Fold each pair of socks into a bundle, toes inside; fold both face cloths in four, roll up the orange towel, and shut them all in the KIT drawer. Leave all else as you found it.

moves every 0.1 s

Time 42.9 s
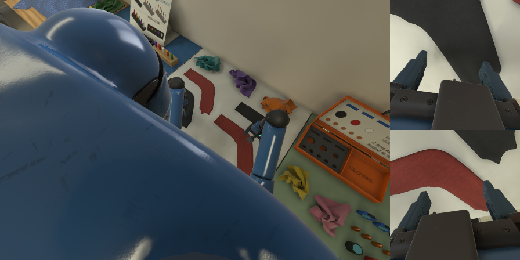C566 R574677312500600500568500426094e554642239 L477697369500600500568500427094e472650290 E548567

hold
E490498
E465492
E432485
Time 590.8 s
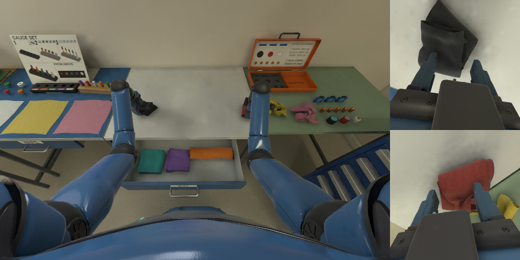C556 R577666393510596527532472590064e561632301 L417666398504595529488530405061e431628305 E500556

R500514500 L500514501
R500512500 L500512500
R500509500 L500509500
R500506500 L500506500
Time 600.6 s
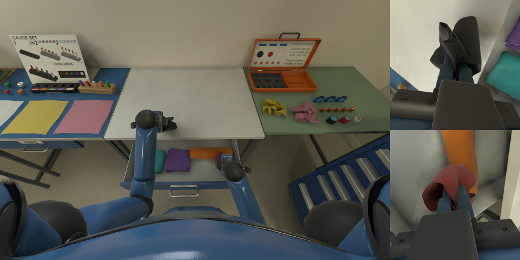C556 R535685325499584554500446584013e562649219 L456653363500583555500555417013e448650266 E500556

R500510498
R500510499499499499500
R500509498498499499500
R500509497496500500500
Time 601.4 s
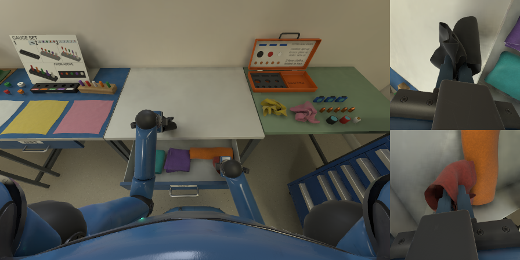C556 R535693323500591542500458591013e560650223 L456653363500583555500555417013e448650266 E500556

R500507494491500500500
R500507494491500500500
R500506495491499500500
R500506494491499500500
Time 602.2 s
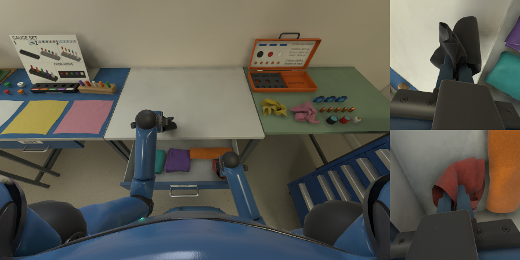C556 R535699318500599517499483599013e557652231 L456653363500583555500555417013e448650266 E500556

R500503495494500500500
R500503496496500500500
R500502498497500500500
hold
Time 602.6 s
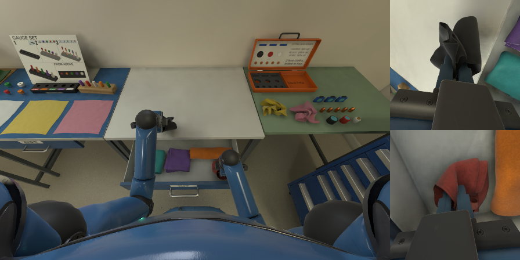C556 R535700316500599510499490599012e556652233 L456653363500583555500555417013e448650266 E500556

hold
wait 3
R500501499
hold
hold
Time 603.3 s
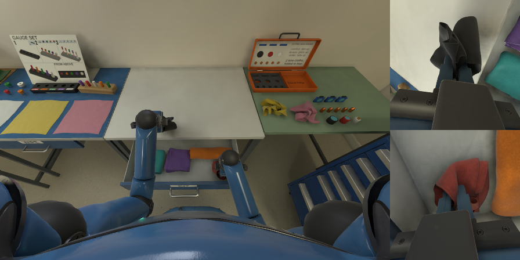C556 R535700316500599510499490599012e556652233 L456653363500583555500555417013e448650266 E500556

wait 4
R500500499
hold
R500499498500500500510
R500499497500500500506
R500499496499500500517
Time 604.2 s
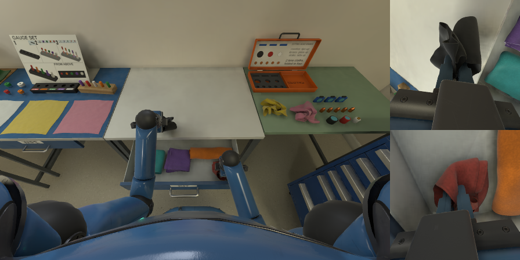C556 R535700315500599510499490599012e556652232 L456653363500583555500555417013e448650266 E500556

R500498496
R500498496499500500513
R500499496
hold
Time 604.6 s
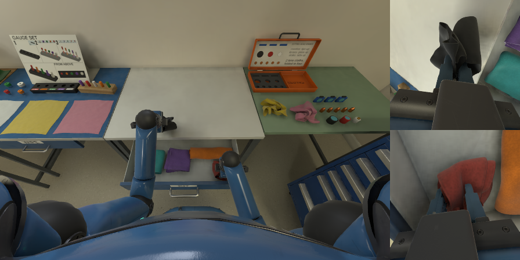C556 R535699313500600509499491600036e556652232 L456653363500583555500555417013e448650266 E500556

R500499499
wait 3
R500499499
R501497499499500500500
R501495498
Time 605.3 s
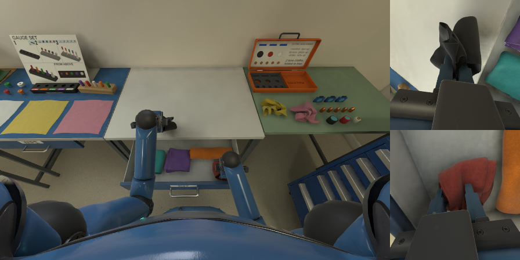C556 R535699313500600509499491600036e556652232 L456653363500583555500555417013e448650266 E500556

R502493498499500500500
R503490498
R504489498
R506488499
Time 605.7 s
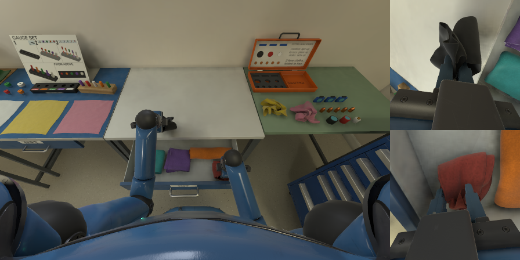C556 R536695312500600508499492600036e556652231 L456653363500583555500555417013e448650266 E500556

R507489499
R507488500502500500500
R507488500503500500500
R506488501504500500500
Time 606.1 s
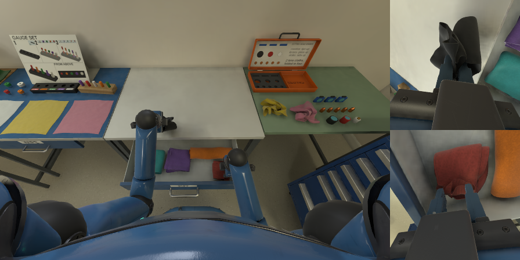C556 R540689312499599510499490599036e556652230 L456653363500583555500555417013e448650266 E500556

R505487502505500500500
R504487503506500500500
R504487504506500499500
R503487504506500499500
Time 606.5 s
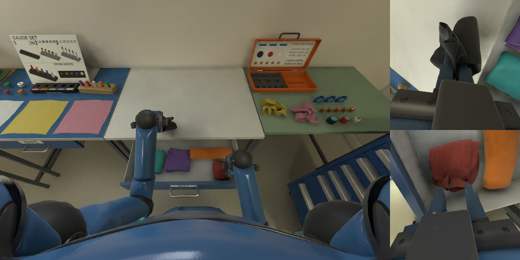C556 R542684313500598518499482598036e556651228 L456653363500583555500555417013e448650266 E500556

R502488505507500500500
R502489506507500500500
R502488508506500500500
R502489509506500500500
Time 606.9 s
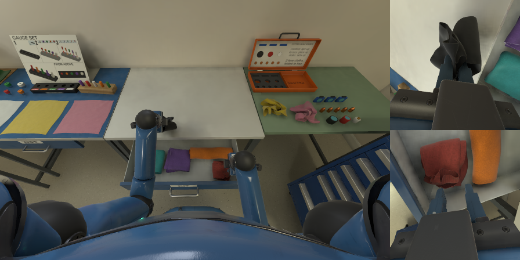C556 R543678316500596528499472596036e556651226 L456653363500583555500555417013e448650266 E500556

R502489510506500500500
R501491510505500500500
R500493508504500500500
R500495506503500500500
